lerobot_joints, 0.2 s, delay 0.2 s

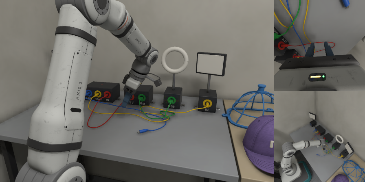R joints 4 18 104 26 65 -115, 539 60 88, -5 41 -91, -99 -15 -1, 34. Torso joints 318. Base. Camera -197 -316 417, 87 38 -32, 40 -92 -2
{"j1.pos": 3.6, "j2.pos": 17.8, "j3.pos": 104.4, "j4.pos": 26.5, "j5.pos": 65.1, "j6.pos": -115.0, "grip.pos": 31, "t1.pos": 317.7, "forward.pos": 0.0, "left.pos": 0.0, "turn_left.pos": 0.0}

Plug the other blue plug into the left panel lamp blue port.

{"j1.pos": 11.8, "j2.pos": 21.3, "j3.pos": 100.1, "j4.pos": 15.1, "j5.pos": 77.9, "j6.pos": -147.2, "grip.pos": 31, "t1.pos": 317.7, "forward.pos": 0.0, "left.pos": 0.0, "turn_left.pos": 0.0}
